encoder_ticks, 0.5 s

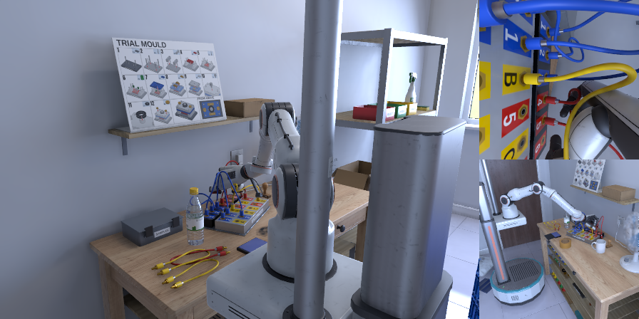R joints 44 66 65 -78 -45 10, 779 -487 74, 59 -51 -63, 66 75 0, 26, tips 24 34 154, 23 100 157, 9 62 106, -14 57 94, -30 55 85. Torso joints 554. Base. Camera -335 634 641, 66 -71 -25, -74 -68 0
2543,2794,2787,1161,1532,2157,26,24,34,154,23,100,157,9,62,106,-14,57,94,-30,55,85,554,0,0,2048

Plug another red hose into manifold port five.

2551,2710,2877,1169,1522,2145,22,24,37,155,23,98,157,9,62,106,-14,57,93,-30,55,85,554,0,0,2048
